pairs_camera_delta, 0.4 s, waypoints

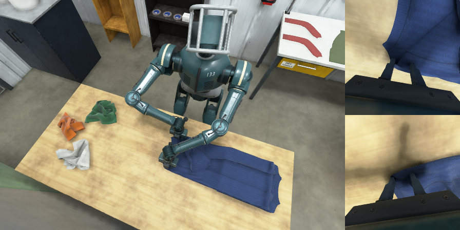R 43 152 1183, 3 47 88, 94 29 -19, 41. L -27 322 1091, -3 58 81, 93 31 -18, 39. Base. Camera 1936, -3 -47 -88

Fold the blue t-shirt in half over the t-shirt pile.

R: position x=+0 y=+2 z=+4 rotation rx=-0.2 ry=+0.8 rz=-0.4 | L: position x=+0 y=+3 z=+5 rotation rx=+0.2 ry=+0.0 rz=+0.0 | base forward=+0 left=+0 turn_left=+0.0
